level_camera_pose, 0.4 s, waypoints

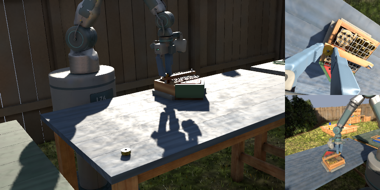R 105 318 1465, 3 100 3, 74 -4 68, 27. Base. Camera 1191, -1 28 96, 100 5 0
R526579616503600503574496568027 B500500500

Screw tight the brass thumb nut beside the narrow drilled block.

R527579615505600501599495514000
